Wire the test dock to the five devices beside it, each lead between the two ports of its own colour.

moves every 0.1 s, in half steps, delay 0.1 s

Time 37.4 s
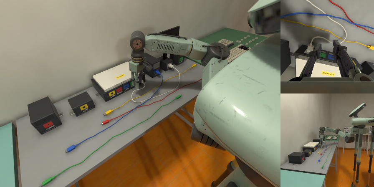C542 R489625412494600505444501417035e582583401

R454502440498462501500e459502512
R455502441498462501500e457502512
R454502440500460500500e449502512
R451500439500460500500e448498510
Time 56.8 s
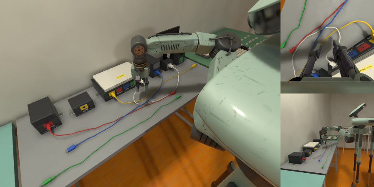C542 R497625401501600508402499520035e587571395

R566502509499538498500
R566500509500538500500
R566500509500538500500
R567502511500538500500
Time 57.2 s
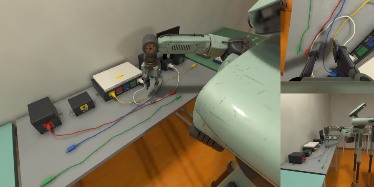C542 R511625403503600507411500546035e598573389

R564506510499538498500
R564510510499538498500e545496460
R564514510499538498500e544496458
R561518510502538499500
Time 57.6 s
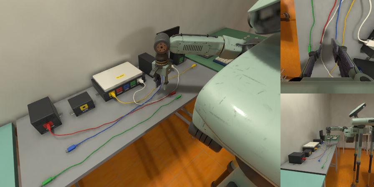C542 R526626406505600505429500571035e611573379

R561524510502538499500
R553526508500534500500
R534518505499522498500
hold
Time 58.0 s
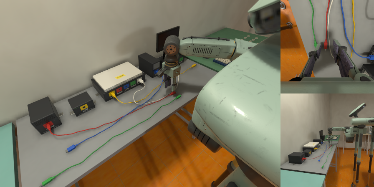C542 R537631407506600504448500585035e618575373

hold
hold
R502522499500498500487
R504546499
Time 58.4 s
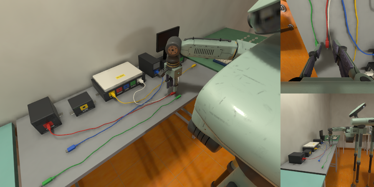C542 R539632407507600504451500587035e618575372

R504554499e508522501
R504542502500500500483e506516501
R501524502e503508500
R498508501
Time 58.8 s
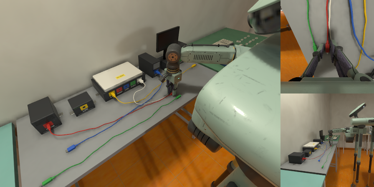C542 R540641408507600504450500587015e619579373

hold
hold
R500500500501500502486
hold
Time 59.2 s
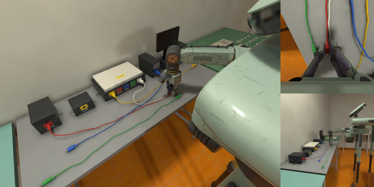C542 R539642408507600504450500587013e619579373

R500500500500500500500
hold
hold
hold
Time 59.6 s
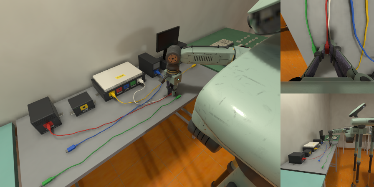C542 R539642408507600504450500587012e619579373

hold
hold
R500472500500492500500
R498446501500482500500
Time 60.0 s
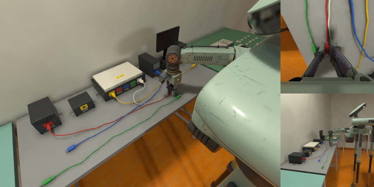C542 R539642408507600504450500587012e619579373

R490432503498472501500
R478440504498466501500
R462452505498460501500e472484526
R447468506500460500500
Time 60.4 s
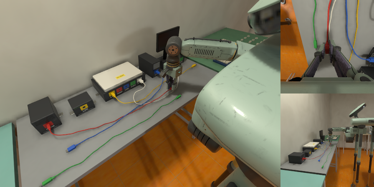C542 R536629408505600505433500574012e617576375

R437484509500460500500
R435496510498462501500
R433500509498460501500
R435500510500462503500
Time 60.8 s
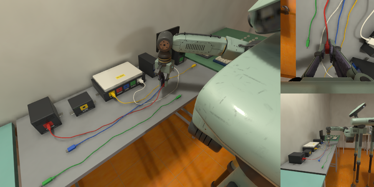C542 R525626410504600505416501555012e609575382

R435500510501462502500
R434500508500462500500e447502536
R433500509500460500500e441500535
R434500508498460501500e445506533
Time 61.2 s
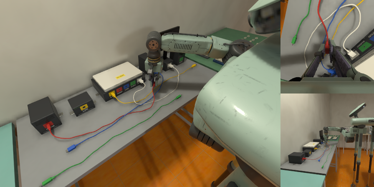C542 R512626412502600505405500530012e598577391

R436500507498462501500e448508530
R435500505498462501500
R434500501501462502500
R435502495501462502500
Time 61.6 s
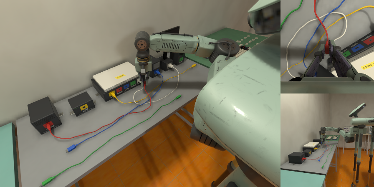C542 R498626413501600504400501502012e586578398

R435500485498460501500
R438500479498460501500e447502516
R439500470500460500500
R444500467500462500500
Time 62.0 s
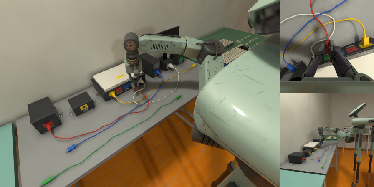C542 R484626411499600504404500474012e574579402

R445506466498462501500
R447514467498464501500
R456530477500470500500
R470540490500480500500e473518507
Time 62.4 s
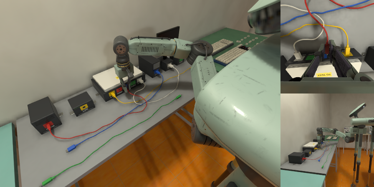C542 R472628403498600503416500446012e561582405

R485530496e488512504
R494512499e496504501
R500500500500500500500
hold
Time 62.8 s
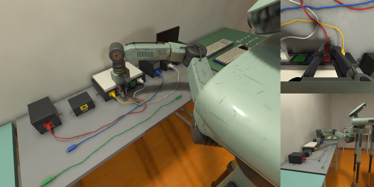C542 R469633402498600503419500441012e559584406

R498500501
R493500507
R487500517
R487500519
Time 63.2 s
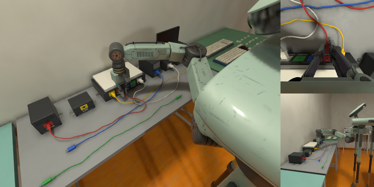C542 R468633403498600503419500441012e558584406

R489500515
R489500513
R489500515
R487500519
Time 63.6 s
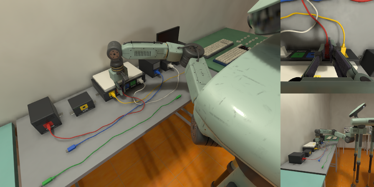C542 R466633406499600502419500441012e556584406

R483502525
R484502522
R489500515
R495500506
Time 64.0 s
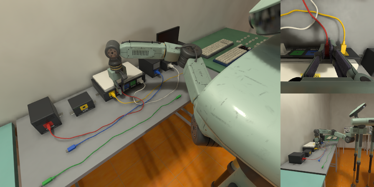C542 R465632408501600500420501441012e553585406

R502500499e516492498
R503500498
R503500498
hold
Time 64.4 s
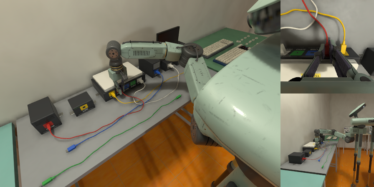C542 R465633408498600503419500441012e555584406

R502500499500500500500
R502500499500500500510
hold
hold
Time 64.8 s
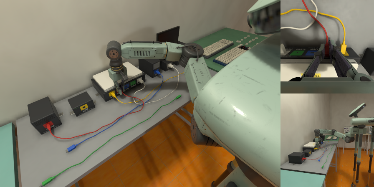C542 R465633408498600503419500441013e556584406

hold
R502496496
R505476479500494500500
R508458460500488500517
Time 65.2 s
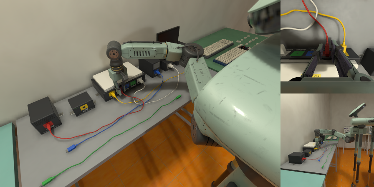C542 R465632407498600503420500441022e556583406

R496458444500476500500
R480472435500468500500e473486497
R465488434500462500500e462490498
R457496435500460500500e452496498
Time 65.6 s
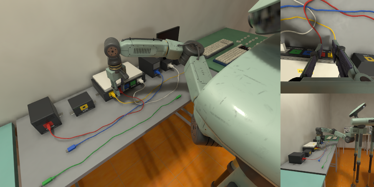C542 R464625397497600503429500429032e554581405

R455500434500460500500e447502499
R456502436501462502500e446504497
R457502437500462503500e448506496
R456502436498462501500e445504493
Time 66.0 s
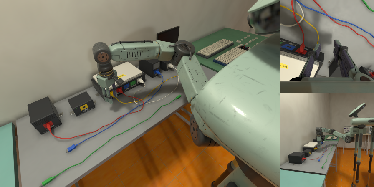C542 R455625383496600503452501412039e543580405

R455500434498460501500e440500489
R456500436501462502500
R456500436501460502500
R456502436500460503500
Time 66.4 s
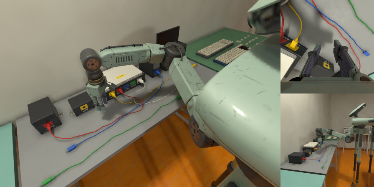C542 R446625370495600501478500402039e531580403

R456502436498462501500
R456502436498462501500e442500478
R456500436500462503500
R456500436500462503500
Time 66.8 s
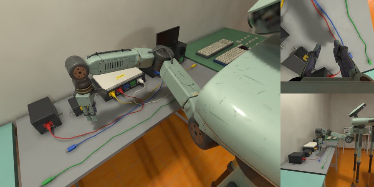C542 R437625356495600499506500400039e518582399

R456504436500462503500
R456508436500460503500
R456512436500460503500e444508467
R458518439498462501500e445510466
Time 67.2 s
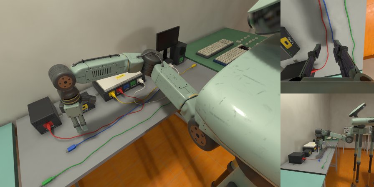C542 R427626341493600497537500407039e503584391

R461526442498462501500e448514466
R465530449500466503500
R477520468500478503500
hold
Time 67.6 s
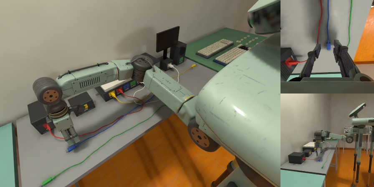C542 R419631331494600495557500418039e495586386

hold
hold
R497526500500500500487
R495550496500498500500
